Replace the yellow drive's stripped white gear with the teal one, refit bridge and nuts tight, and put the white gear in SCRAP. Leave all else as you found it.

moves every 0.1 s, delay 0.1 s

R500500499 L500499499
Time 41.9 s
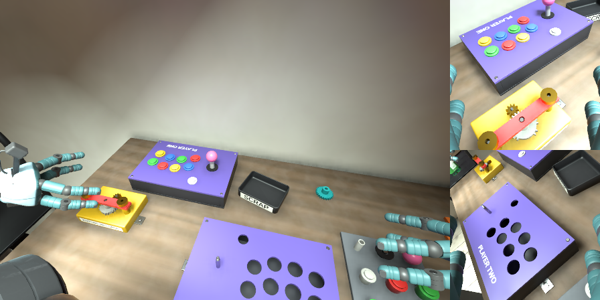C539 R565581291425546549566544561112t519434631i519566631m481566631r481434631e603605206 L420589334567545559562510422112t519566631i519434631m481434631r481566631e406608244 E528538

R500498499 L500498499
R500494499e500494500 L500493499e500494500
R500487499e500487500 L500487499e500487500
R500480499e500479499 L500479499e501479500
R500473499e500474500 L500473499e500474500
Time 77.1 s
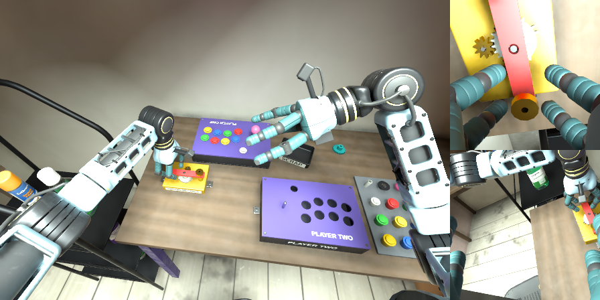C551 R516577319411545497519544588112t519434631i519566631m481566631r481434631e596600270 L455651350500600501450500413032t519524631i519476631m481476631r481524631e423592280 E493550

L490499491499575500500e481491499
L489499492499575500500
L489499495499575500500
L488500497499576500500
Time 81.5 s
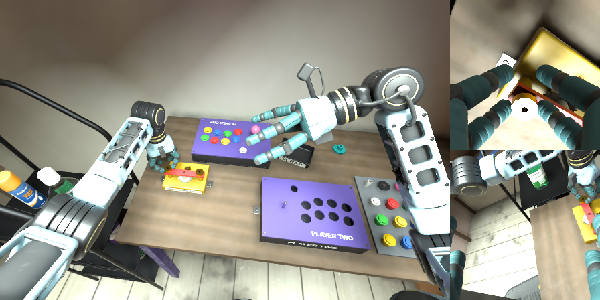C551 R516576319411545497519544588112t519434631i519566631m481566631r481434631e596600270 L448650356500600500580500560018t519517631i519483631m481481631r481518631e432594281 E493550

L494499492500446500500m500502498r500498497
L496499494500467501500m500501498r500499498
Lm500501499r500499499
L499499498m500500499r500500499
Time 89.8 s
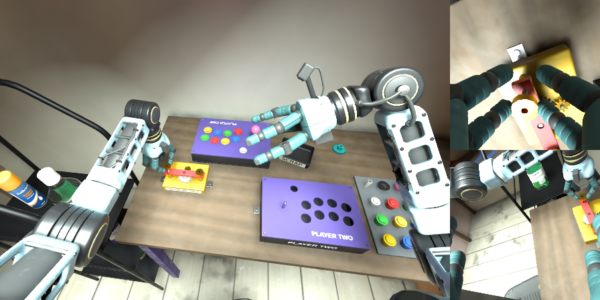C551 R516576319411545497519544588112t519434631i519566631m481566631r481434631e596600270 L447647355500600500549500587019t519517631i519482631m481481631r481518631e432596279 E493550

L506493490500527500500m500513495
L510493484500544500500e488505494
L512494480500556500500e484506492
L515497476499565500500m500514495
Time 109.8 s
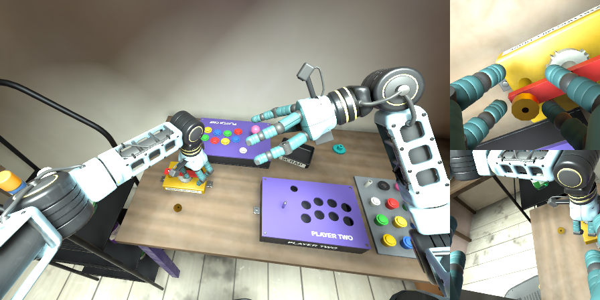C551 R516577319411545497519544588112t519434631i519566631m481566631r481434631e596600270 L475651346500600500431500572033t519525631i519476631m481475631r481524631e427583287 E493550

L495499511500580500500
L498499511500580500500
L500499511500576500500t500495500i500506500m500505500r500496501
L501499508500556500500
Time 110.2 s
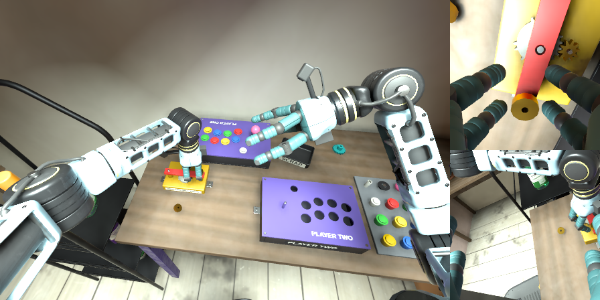C551 R516577319411545497519544588112t519434631i519566631m481566631r481434631e596600270 L474651349500600499510501599032t519524631i519476631m481476631r481524631e430580289 E493550

L500499503501527500500t500495500i500506500m500505500r500495500
L499499496501489500500t500496499i500506498m500506498r500494498
L497499491501457500500t500487495i500520492m500521492r500479492e491503498
L498499488500435500500t500479490i500531483m500533483r500468483e490505496
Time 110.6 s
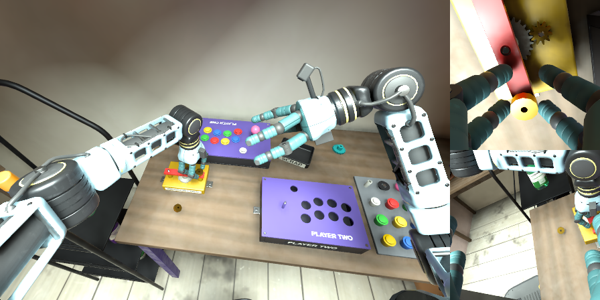C551 R516577319411545497519544588112t519434631i519566631m481566631r481434631e596600270 L474651350500600500535500594018t519518631i519484630m481481631r481519631e430580289 E493550

L500499487500425500500m500532483r500468483e492506496
L502499487500421500500t500509505i500486506m500500501r500500501e494508495
L505499487500420500500t500510505i500484506
L507499489500420500500r500499501
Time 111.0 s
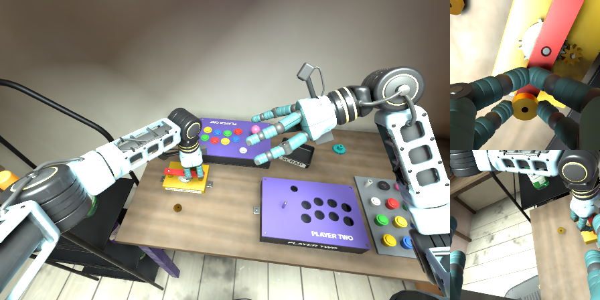C551 R516576319411545497519544588112t519434631i519566631m481566631r481434631e596600270 L474651347500600500458500591002t519511629i519493627m481481631r481519631e427582287 E493550

L509500490500420500500t500504501m500502500
L510500493500420500500i500497501r500496499
L511500495500420499500i500500501m500503500
L512499498500420499500m500504500r500495499
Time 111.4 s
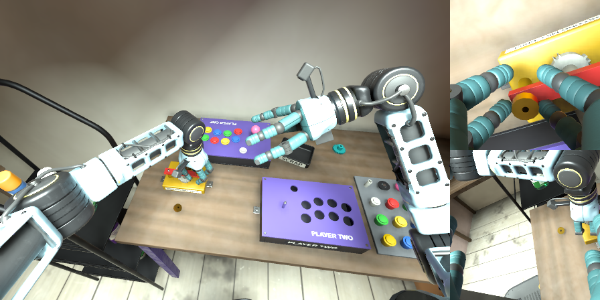C551 R516576319411545497519544588112t519434631i519566631m481566631r481434631e596600270 L477651344500600500404500528020t519518631i519482631m481480632r481520632e429586286 E493550

L512500500500419500500m500504499e516505499
L511500503500419500500m500505499r500494499
L510500505500419500500m500505498r500494498
L508499508500420500500r500494498
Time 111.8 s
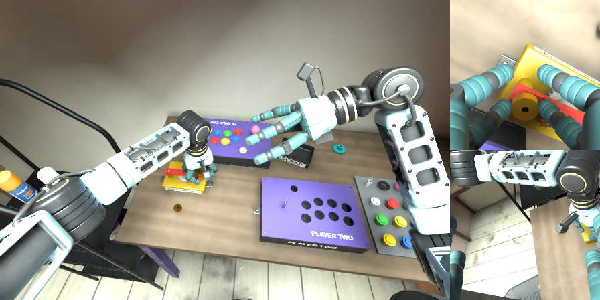C551 R516576319411545497519544588112t519434631i519566631m481566631r481434631e596600270 L481651345500600500417500445019t519518631i519483632m481481632r481519632e434588285 E493550

L506499509501420500500r500493498
L503499510501420500500m500506498r500493498
L501499511501420500500
L498499511500420500500m500507498r500493497
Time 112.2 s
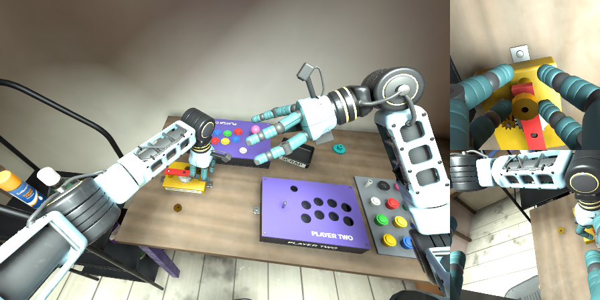C551 R516576319411545497519544588112t519434631i519566631m481566631r481434631e596600270 L483651348500600500488500401019t519518631i519483632m481481632r481519632e440588285 E493550

L495499510500420500500r500492497e514495503
L493499509501420500500m500507497
L491499508501420501500m500508497r500492497
L489499506501420501500
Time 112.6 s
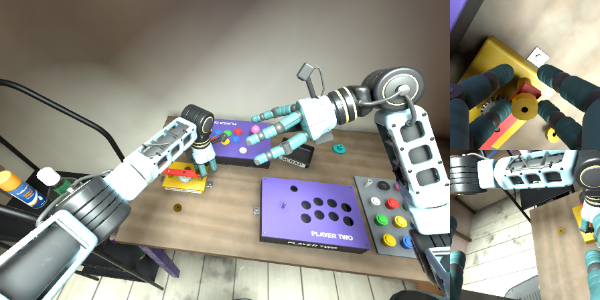C551 R516576319411545497519544588112t519434631i519566631m481566631r481434631e596600270 L481651352500600500567500426019t519518631i519483632m481481632r481519631e444588285 E493550

L487499503500420500500r500491497
L487499500500420500500m500509497
L486499498500420500500r500491497
L487499495500420501500e495509494
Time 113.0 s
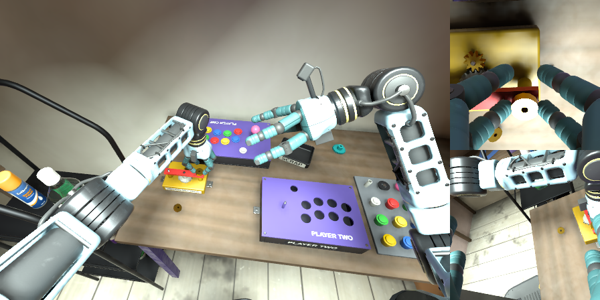C551 R516576319411545497519544588112t519434631i519566631m481566631r481434631e596600270 L478651353500600500600500503019t519518631i519483632m481481631r481519631e444589284 E493550

L488499493500423501500t500506499i500494499m500503497r500497497e494511493
L491499493500442501500t500506500i500493500m500502498r500499498e495508495
L494499495500464500500t500505500m500501498r500499498
Li500497500m500500498r500499498
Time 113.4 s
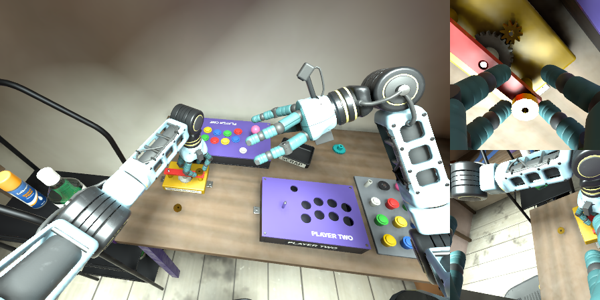C551 R516576319411545497519544588112t519434631i519566631m481566631r481434631e596600270 L475651352500600500571500570029t519523631i519478631m481480630r481520630e442593282 E493550

Lm500499499r500500499
Lm500499500
Lm500498501r500501500
Lm500497501
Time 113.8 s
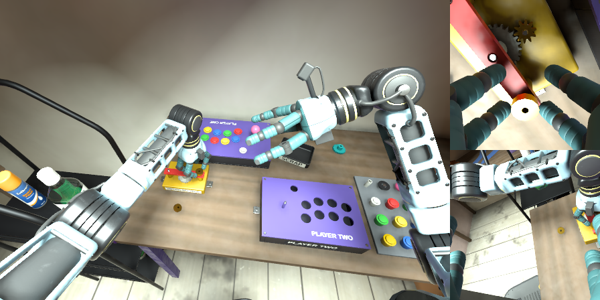C551 R516576319411545497519544588112t519434631i519566631m481566631r481434631e596600270 L474651352500600500564500577032t519524631i519476631m481477630r481522630e442593282 E493550

Lm500497501r500501501
Lm500498501r500502501
L500499499500501500500r500502501
L500499500500506500500
L503499502500526500500
L506499503501549500500
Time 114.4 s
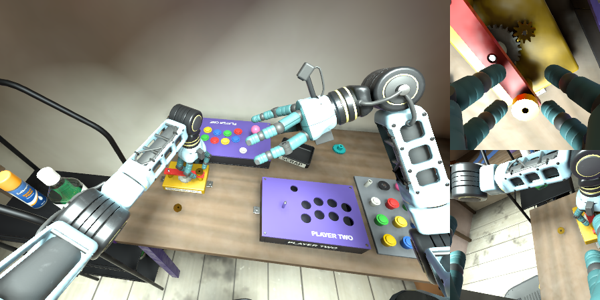C551 R516576319411545497519544588112t519434631i519566631m481566631r481434631e596600270 L475650352500600499570500572032t519524631i519476631m481476631r481524631e442592283 E493550

L509499503501567500500
L511499502500575500500
L511499500500579500500
L511499498500580500500
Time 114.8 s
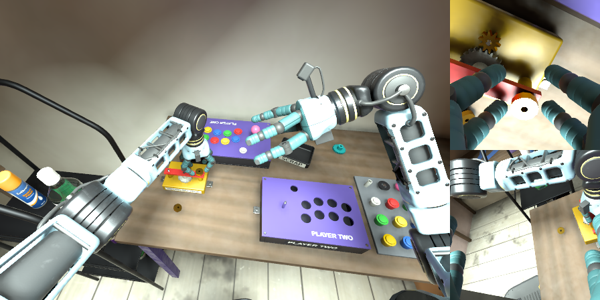C551 R516576319411545497519544588112t519434631i519566631m481566631r481434631e596600270 L478651353499600500600501505032t519524631i519476631m481476631r481524631e444589285 E493550

L511499496500580499500
L510499493500580499500e497494504
L508499491500580499500
L506499489500581500500
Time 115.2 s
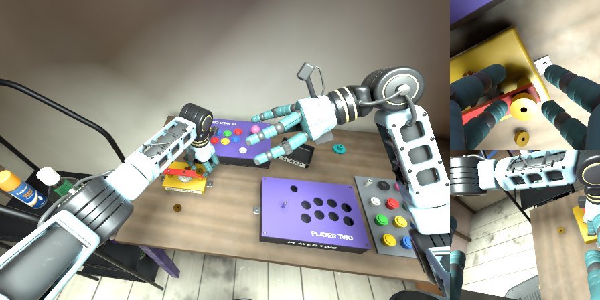C551 R516576319411545497519544588112t519434631i519566631m481566631r481434631e596600270 L481650352500600500569500427032t519524631i519476631m481476631r481524631e443587286 E493550

L504500487500581500500
L502500486499581500500
L499500486499580500500
L497500486499580500500
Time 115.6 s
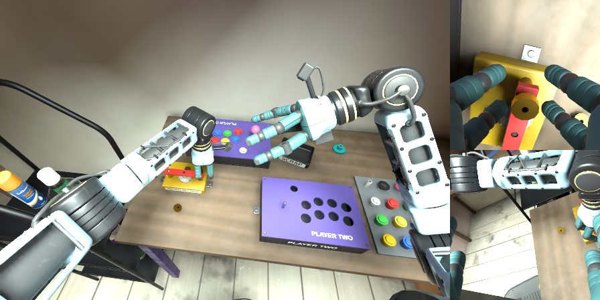C551 R516576319411545497519544588112t519434631i519566631m481566631r481434631e596600270 L483651348499600500489500401032t519524631i519476631m481476631r481524631e439588285 E493550

L494499487499580499500
L491499488499580500500e480495501
L489499490499580500500
L488500493500580500500
